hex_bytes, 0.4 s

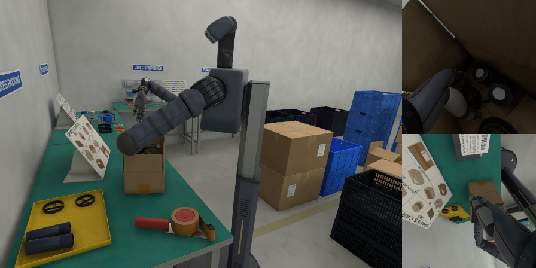R -411 266 1325, -47 10 -88, 39 91 -10, 30, tips 56 104 74, 27 144 97, 4 153 102, -18 145 98, -40 121 88. L -268 592 1139, -1 99 -11, -18 -11 -98, 75, tips 15 0 124, 22 -88 126, 4 -93 125, -13 -92 122, -28 -89 109. Base. Camera 625, 1 30 95, 100 -5 0

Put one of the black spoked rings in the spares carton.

800800800800800800B288008008008008008008008008008008008008008008008008057CE8008008000547FF82480D7F179E8077FF7E98048007BE8017FE7AF7DF800800800
